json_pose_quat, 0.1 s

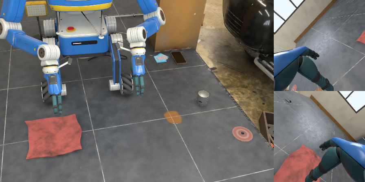R 487 -147 183, 0 0 -100, 100 0 0, 96, tips 15 -12 123, 21 106 124, 4 106 125. L 483 200 239, 0 0 -100, -100 0 0, 96, tips 15 12 123, 21 -106 124, 4 -106 125. Base. Camera 1494 -73 1070, -74 20 -64, 22 97 5
{"right": {"position": [0.487, -0.147, 0.183], "rotation": [0.001, -0.707, -0.707, 0.001], "gripper": 0.096, "thumb": [0.015, -0.012, 0.123], "index": [0.021, 0.106, 0.124], "middle": [0.004, 0.106, 0.125]}, "left": {"position": [0.483, 0.200, 0.239], "rotation": [0.000, 0.707, -0.707, 0.000], "gripper": 0.096, "thumb": [0.015, 0.012, 0.123], "index": [0.021, -0.106, 0.124], "middle": [0.004, -0.106, 0.125]}, "base": [0.000, 0.000, 0.000]}

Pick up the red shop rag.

{"right": {"thumb": [0.015, -0.011, 0.123], "index": [0.021, 0.105, 0.124], "middle": [0.004, 0.105, 0.125]}, "left": {"position": [0.483, 0.200, 0.238]}}
